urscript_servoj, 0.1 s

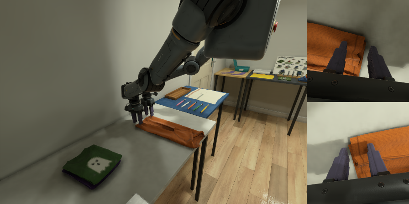R joints 38 -1 -25 36 -55 -70 -19, 518 -97 876, -12 0 -99, -99 -2 12, 37. L joints 38 -8 -25 32 -43 -72 -24, 514 34 875, -12 0 -99, 99 2 -12, 42. Torso joints 715. Base. Camera -101 665 1393, 56 -73 -40, -80 -60 -3
servoj([0.6647, -0.0163, -0.4278, 0.6216, -0.9616, -1.2233, -0.3359]) # right
rq_move(154) # right
servoj([0.6677, -0.1349, -0.4349, 0.5667, -0.7583, -1.2587, -0.4176]) # left
rq_move(142) # left
set_torso([0.715])
set_base([0.000, 0.000, 0.0000])

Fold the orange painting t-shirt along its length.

servoj([0.6633, -0.0151, -0.4532, 0.6048, -0.9228, -1.1933, -0.3598]) # right
rq_move(146) # right
servoj([0.6827, -0.1434, -0.4542, 0.5154, -0.7145, -1.2204, -0.4502]) # left
set_base([0.000, 0.000, -0.0001])
